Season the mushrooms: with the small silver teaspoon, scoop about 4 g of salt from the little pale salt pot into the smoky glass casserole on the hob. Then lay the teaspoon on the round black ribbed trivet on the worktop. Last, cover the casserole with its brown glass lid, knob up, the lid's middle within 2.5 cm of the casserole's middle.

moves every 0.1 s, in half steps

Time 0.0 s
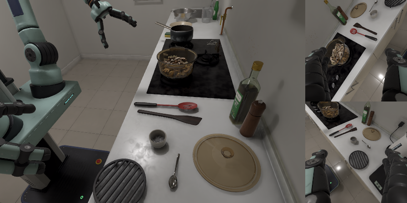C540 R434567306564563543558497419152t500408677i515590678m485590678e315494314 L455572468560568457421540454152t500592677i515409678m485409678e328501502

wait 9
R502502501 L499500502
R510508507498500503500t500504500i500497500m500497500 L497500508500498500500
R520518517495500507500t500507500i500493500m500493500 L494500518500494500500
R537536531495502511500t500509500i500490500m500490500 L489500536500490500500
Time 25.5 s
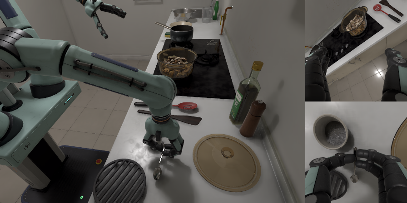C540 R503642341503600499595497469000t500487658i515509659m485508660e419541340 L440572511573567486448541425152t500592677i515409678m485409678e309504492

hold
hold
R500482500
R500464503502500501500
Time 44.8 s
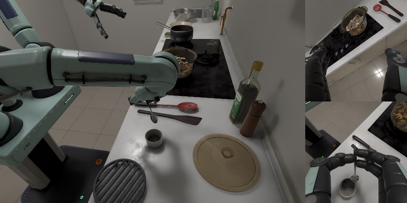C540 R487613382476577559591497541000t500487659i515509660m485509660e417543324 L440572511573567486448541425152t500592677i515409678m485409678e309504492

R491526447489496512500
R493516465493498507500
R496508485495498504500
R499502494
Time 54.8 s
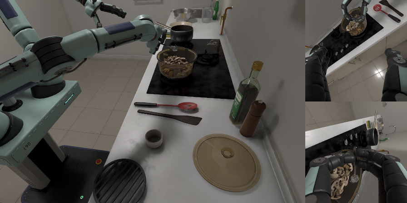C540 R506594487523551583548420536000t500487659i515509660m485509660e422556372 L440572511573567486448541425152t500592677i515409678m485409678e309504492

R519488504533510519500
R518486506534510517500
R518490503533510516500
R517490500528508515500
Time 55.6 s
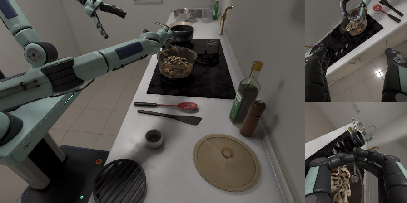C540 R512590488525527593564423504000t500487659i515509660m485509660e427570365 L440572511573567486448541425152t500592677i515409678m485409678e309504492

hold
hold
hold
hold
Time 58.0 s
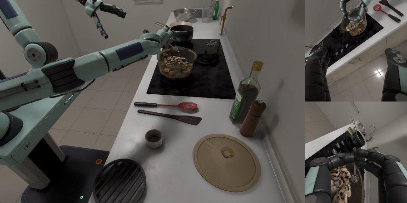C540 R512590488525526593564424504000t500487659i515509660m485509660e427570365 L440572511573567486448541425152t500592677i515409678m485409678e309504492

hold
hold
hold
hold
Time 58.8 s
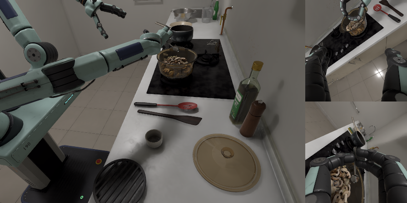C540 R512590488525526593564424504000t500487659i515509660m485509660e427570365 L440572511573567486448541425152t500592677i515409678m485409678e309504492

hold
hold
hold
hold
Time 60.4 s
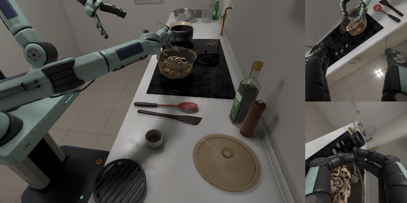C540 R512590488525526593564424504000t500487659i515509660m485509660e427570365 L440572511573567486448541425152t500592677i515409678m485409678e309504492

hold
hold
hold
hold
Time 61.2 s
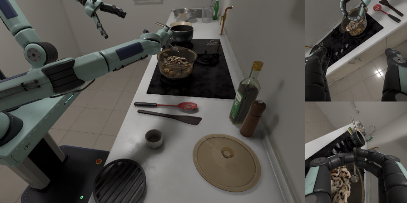C540 R512590488525526593564424504000t500487659i515509660m485509660e427570365 L440572511573567486448541425152t500592677i515409678m485409678e309504492

R495498489497500500500
R490498476493500500500
R485500452487500501500
R479502433482498502500
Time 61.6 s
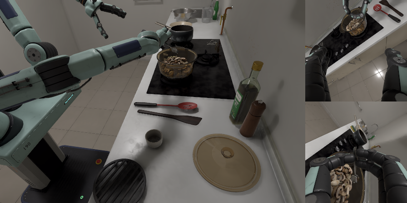C540 R510590481525532591565424509000t500487659i515509660m485509660e427565359 L440572511573567486448541425152t500592677i515409678m485409678e309504492

R472502419477496501500e487436429
R467504408472496502500e481430430
R466506402470496504500e472426436
R465506401470496504500
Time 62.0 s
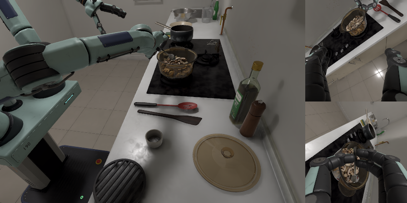C540 R503592462523548584565428523000t500487659i515509660m485509660e424551344 L440572510573567486448541425152t500592677i515409678m485409678e309504492

R464510403470496504500
R465512404469496502500
R466518402470494501500
R465522404472494502500
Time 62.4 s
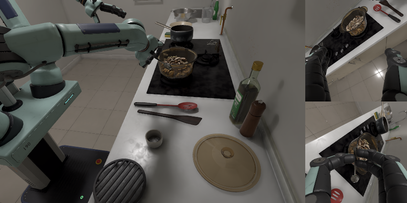C540 R496595442521564574564434539000t500487659i515509660m485509660e416538334 L440572511573567486448541425152t500592677i515409678m485409678e309504492

R466528402470496504500
R467528405470496504500
R467528405470496504500
R466530402472496502500
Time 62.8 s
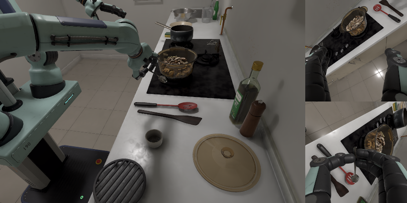C540 R489602421519578560565444552000t500487659i515509660m485509660e409528327 L440572511573567486448541425152t500592677i515409678m485409678e309504492

R466532402472496502500
R466532402470496504500
R466530402470496504500
R466530402470496504500
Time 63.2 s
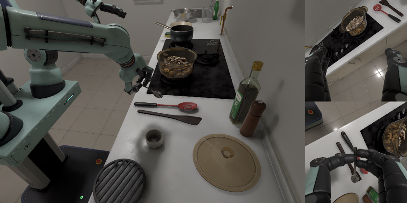C540 R482608400517588545564456563000t500487659i515509660m485509660e401521322 L440572511573567486448541425152t500592677i515409678m485409678e309504492

R466532402472496502500
R466532402472496502500
R466532400472496502500
R466532400473498503500
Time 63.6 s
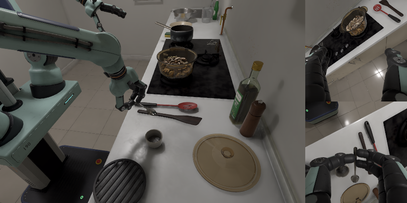C540 R475615379515595528562469572000t500487659i515509660m485509660e394516319 L440572511573567486448541425152t500592677i515409678m485409678e309504492

R468534401476498503500e477486481
R469534399477498501500
R469536399479498502500
R468536401480498503500
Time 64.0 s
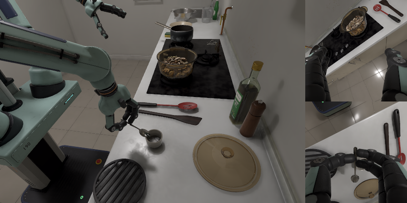C540 R468623358514598513562481576000t500487659i515509660m485509660e389513315 L440572511573567486448541425152t500592677i515409678m485409678e309504492

R466536402482498502500
R468534401482498502500
R468536401482498502500
R469536402482498502500
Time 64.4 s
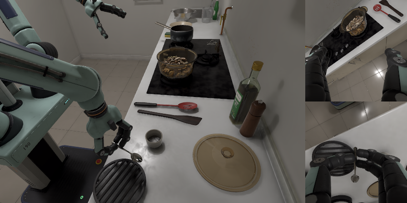C540 R461631337513599501560491579000t500487659i515509660m485509660e384511311 L440572511573567486448541425152t500592677i515409678m485409678e309504492

R471532410484498501500
R474526423486498500500
R482520443488498499500
R488512465492500501500
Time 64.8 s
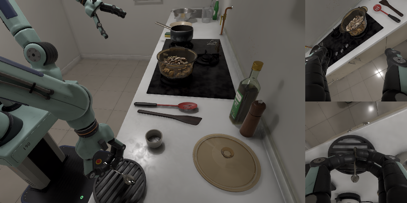C540 R457636322513599493559498580000t500487659i515509660m485509660e382511308 L440572510573567486448541425152t500592677i515409678m485409678e309504492

R494506484
hold
hold
hold
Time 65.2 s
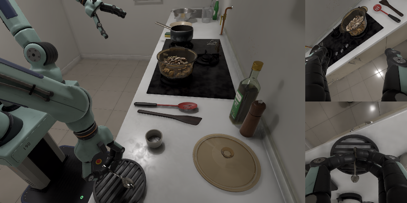C540 R456636321512599492560499580000t500487659i515509660m485509660e382511308 L440572511573567486448541425152t500592677i515409678m485409678e309504492

hold
hold
hold
hold
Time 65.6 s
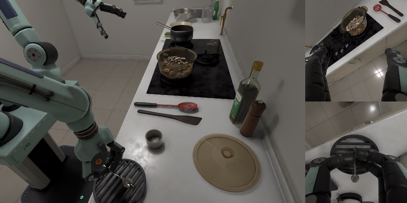C540 R456636321512599492560499580000t500487659i515509660m485509660e382511308 L440572511573567486448541425152t500592677i515409678m485409678e309504492

hold
hold
hold
hold
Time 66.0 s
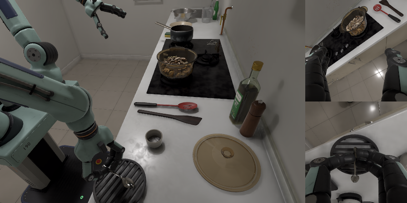C540 R456636321512599492560499580000t500487659i515509660m485509660e382511308 L440572511573567486448541425152t500592677i515409678m485409678e309504492

R500508500
R500518500
R500526500
R500530500
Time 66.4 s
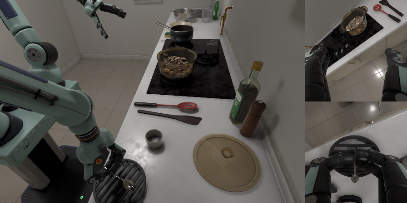C540 R456640321512599492560500580000t500487659i515509660m485509660e384512308 L440572511573567486448541425152t500592677i515409678m485409678e309504492

R500528500
R500524500
R500516500
R500510500
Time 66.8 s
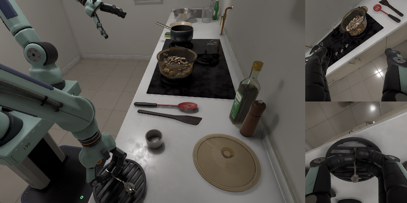C540 R456645321512599492560499580000t500487659i515509660m485509660e387514308 L440572511573567486448541425152t500592677i515409678m485409678e309504492

hold
hold
hold
hold
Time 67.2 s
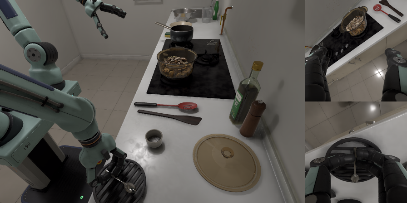C540 R456645321512599492560499580000t500487659i515509660m485509660e387514308 L440572511573567486448541425152t500592677i515409678m485409678e309504492

Rt500503498i500499500m500499500
Rt500501499
Rt500499500i500501500m500501500
hold
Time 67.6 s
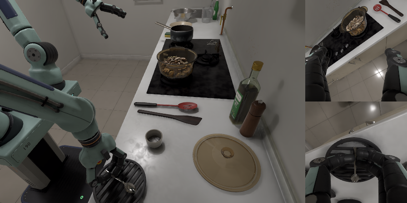C540 R456645321512599492560499580000t500486659i515509660m485509661e387514308 L440572511573567486448541425152t500592677i515409678m485409678e309504492

Rt500499500i500502500m500502500
Rt500498500i500502500
Rt500496500i500504500m500504500
Rt500494500i500508500m500508500
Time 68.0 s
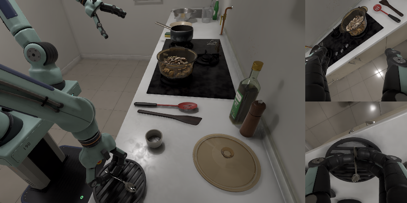C540 R456645321512599492560499580005t500484659i515511660m485511661e387514308 L440572511573567486448541425152t500592677i515409678m485409678e309504492

Rt500491500i500510500m500510500
Ri500509500m500509500
Rt500497500
Rt500499500
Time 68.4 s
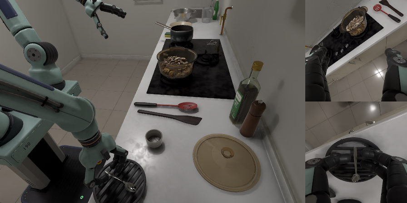C540 R456645321512599492560499580023t500476659i515522660m485522661e387514308 L440572511573567486448541425152t500592677i515409678m485409678e309504492

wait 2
R500498500
R500488500
R500474500
R500452500
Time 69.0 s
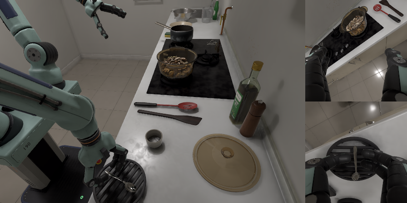C540 R456643321512599492560499580024t500476659i515523660m485523661e385513308 L440572511573567486448541425152t500592677i515409678m485409678e309504492

R500432500
R500424500
R500430500
R500458500
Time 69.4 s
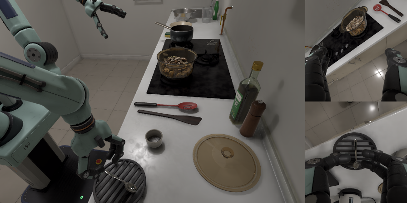C540 R456628321512599492560499580024t500476659i515523660m485523661e377508309 L440572511573567486448541425152t500592677i515409678m485409678e309504492

hold
hold
hold
hold
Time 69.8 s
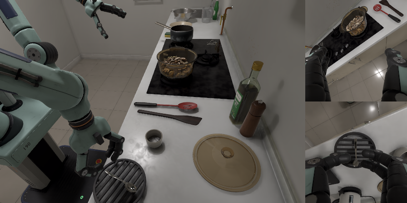C540 R456626321512599492560499580024t500476659i515523660m485523661e377507309 L440572511573567486448541425152t500592677i515409678m485409678e309504492

Le498504506
Le492514519
Le487520528
Le485524531
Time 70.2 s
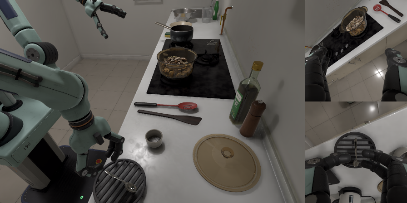C540 R456626321512599492560499580024t500476659i515523660m485523661e377507309 L440572511573567486448541425152t500592677i515409678m485409678e307506495

Le487524532
Le487524532
Le490524532
Le490526532
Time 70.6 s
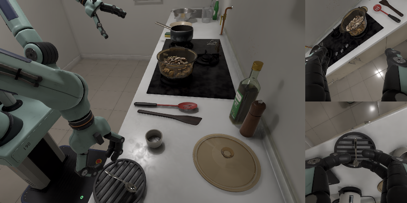C540 R456626321512599492560499580024t500476659i515523660m485523661e377507309 L440572511573567486448541425152t500592677i515409678m485409678e304511502

Le490528535
Le492528536
Le493528534
Le493530534
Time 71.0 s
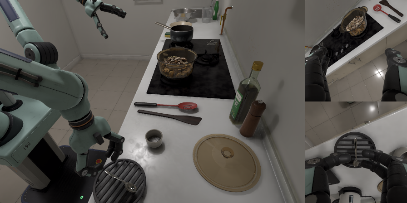C540 R456626321512599492560499580024t500476659i515523660m485523661e377507309 L440572511573567486448541425152t500592677i515409678m485409678e302517509

Le494532535
Le496534537
Le498536538
Le499538539
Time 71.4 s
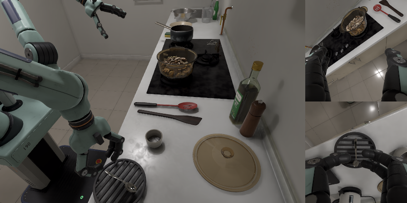C540 R456626321512599492560499580024t500476659i515523660m485523661e377507309 L440572510573567486448541425152t500592677i515409678m485409678e301524517

Le501540540
Le503542541
Le505544541
Le510544541
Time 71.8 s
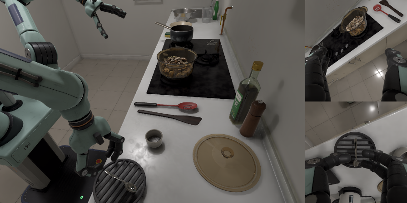C540 R456626321512599492560499580024t500476659i515523660m485523661e377507309 L440572510573567486448541425152t500592677i515409678m485409678e301533525

Le513546541
Le514548542
R500498500 Lt500498500i500502500m500502500e515546538
R497492498 L505502489499500502500t500495500i500505500m500505500
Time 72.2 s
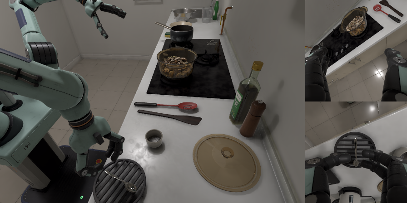C540 R456626321512599492560499580024t500476659i515523660m485523661e377507309 L441573510573567485448541425152t500591677i515411678m485411678e304543534

R492482494500500497500 L513506478t500492500i500508500m500508500
R484468491499500494500 L526510457499500502500t500490500i500510500m500510500
R479454488499500492500 L539516439t500490500i500510500m500510500
R473440486499500492500 L549522424497502500500t500491500i500510500m500510500
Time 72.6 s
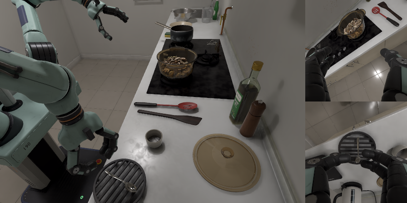C540 R453618319517598491559497580024t500476659i515523660m485523661e370504309 L447575501572568485447539425131t500578677i515424678m485424678e310538534

R471432482497500490500 L554524413494504501500t500493500i500510500m500510500
R468430482498500489500 L559524407494504501500t500494500i500510500m500510500
R468430482498500489500 L559524407494502501500t500494500i500511500m500511500e588430477
R468430480499500492500 L559524407496502499500t500493500i500511500m500511500e590430466
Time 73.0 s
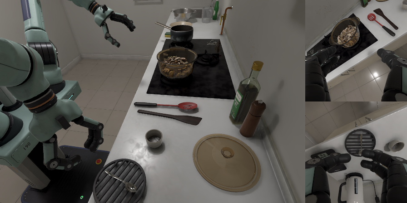C540 R447604315525596489559494580024t500476659i515523660m485523661e353497310 L459580482570568481445535424110t500570677i515437678m485437678e327524531

R468430482499500492500 L558524409496504499500t500493500i500511500m500511500
R470432484499500492500 L555524412496504499500t500492500i500511500m500511500
R470436484497500490500 L554522413496502499500t500492500i500511500m500511500
R474444484499500492500 L552522417496502499500t500492500i500511500m500511500
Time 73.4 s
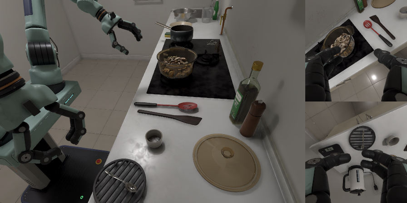C540 R441591312531594488558491581024t500476659i515523660m485523661e337494312 L469585466570568478444533425090t500561677i515449678m485449678e346509518

R478450487499500494500 L550522420494502501500t500491500i500511500m500511500
R483460490499502494500 L550520423494504501500t500491500i500505500m500505500
R489472495 L551520426t500491500i500505500m500505500
R493484495500500497500 L551520426496502499500t500491500i500504500m500504500
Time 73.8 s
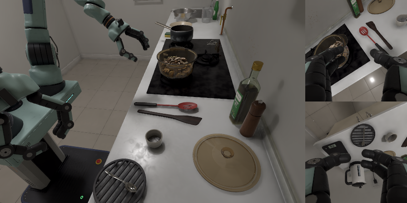C540 R437583310535593487559489580024t500476659i515523660m485523661e328493313 L480590449569568475442531425070t500550677i515458678m485458678e362497498

R497492498 L551520421496502499500t500490500
L554518421496502499500t500497499i500504499m500504499
L555518419496502499500t500499500i500501500m500501500
L559522414496504499500t500497500
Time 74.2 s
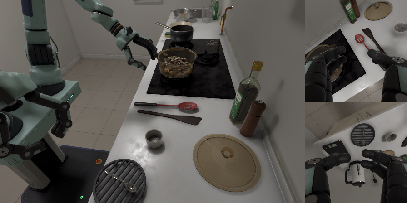C540 R437582310536593487558489581024t500476659i515523660m485523661e327493314 L492595430568568472440528425059t500543677i515462678m485462678e377492474

L562524409494504501500t500494499i500503499m500503499
L562524409494502501500t500499500i500500499m500500499
L559524410494502501500t500499500i500499500m500499500
L559524407496504499500i500498501m500498501
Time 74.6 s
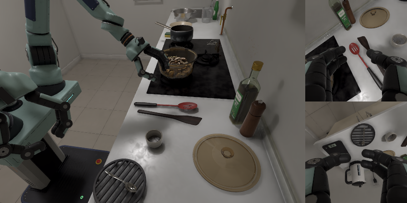C540 R437582310536593487558489580024t500476659i515523660m485523661e327493314 L504600411566568468439525425055t500540677i515462678m485462678e391496457

L562526409496502499500
L562528409496502499500
L559530410
L559530410496502499500
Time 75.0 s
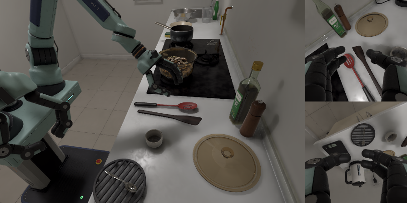C540 R437582310536593487558489580024t500476659i515523660m485523661e327493314 L516607392565568466438523425056t500539677i515461678m485461678e405504445

L559530410
L561530411
L559530410496502499500t500501500
L559530410e568570477
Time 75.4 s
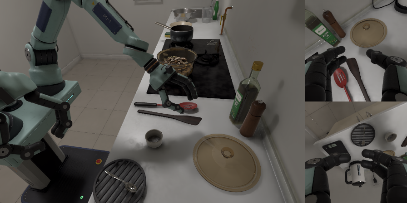C540 R437582309536593487558489580024t500476659i515523660m485523661e327493314 L528614373564568464437521426056t500540677i515461678m485461678e418516437

L563532412e568578477
L561532411497500498500
L561530411496502499500
L561530408
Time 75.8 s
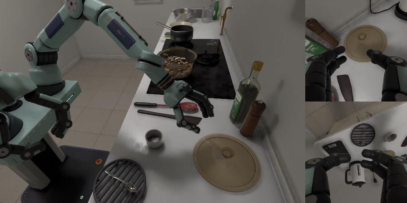C540 R437582309536593487558489580024t500476659i515523660m485523661e327493314 L540621354564567463436520426056t500540677i515461678m485461678e432533432

L558528419
L549526427497500498500
L539516445
L527510463497502498500
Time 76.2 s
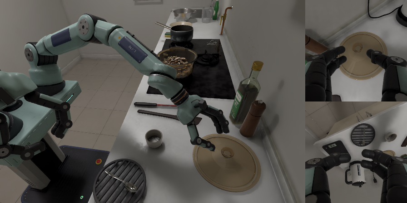C540 R437582310536593487558489580024t500476659i515523660m485523661e327493314 L549626340564567462436519426056t500540677i515461678m485461678e440553423

L516504482
L506502495498500499500
hold
hold
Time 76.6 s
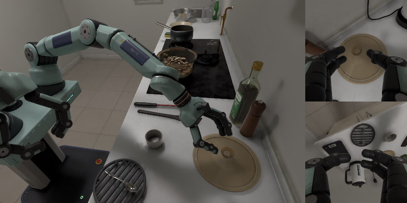C540 R437582310536593487558489580024t500476659i515523660m485523661e327493314 L550626339564566461435519426056t500540677i515461678m485461678e440557422

L503504500
L507508497
L512518494
L517522493
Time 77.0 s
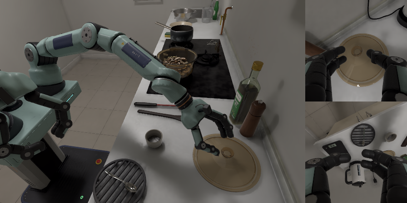C540 R437582310536593487558489580024t500476659i515523660m485523661e327493314 L552628338564566461435519426056t500540677i515461678m485461678e441560420

L519528491
L520526490
L517522490
L513518492
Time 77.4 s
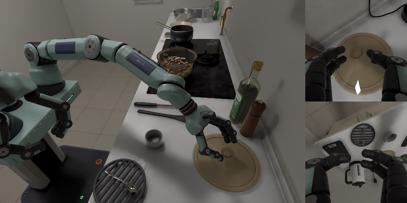C540 R437582310535593487558489580024t500476659i515523660m485523661e327493314 L556634336564567461435518426056t500540677i515461678m485461678e442571417

L510516493
L509514494
L508508496
L504504498
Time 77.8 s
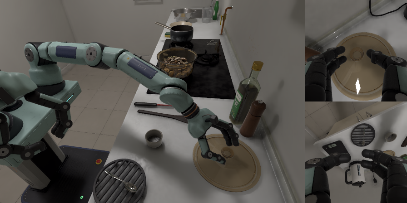C540 R437582310535593487558489580024t500476659i515523660m485523661e327493314 L558636335564566461435519426056t500540677i515461678m485461678e442577414

L501502498
hold
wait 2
Lt500498500i500502500m500502500
Lt500495500i500505500m500505500
